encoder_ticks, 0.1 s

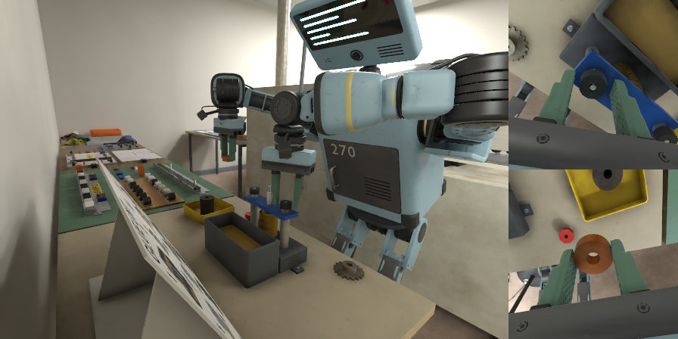R joints 134 54 -103 115 104 -89 59, 440 -255 206, 0 0 -100, 1 -100 0, 37. L joints 123 22 -99 99 -81 83 -78, 473 60 156, 1 -1 -100, 45 -89 1, 39. Torso joints 448. Base. Camera 873 472 369, -58 -78 -24, -80 59 2
3574,2661,874,3352,3230,1034,2716,37,3446,2301,924,3169,1131,2996,1160,39,448,0,0,2048

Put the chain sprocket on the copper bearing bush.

3562,2593,888,3334,3237,1045,2765,29,3464,2329,943,3198,1149,3013,1140,44,448,0,0,2048
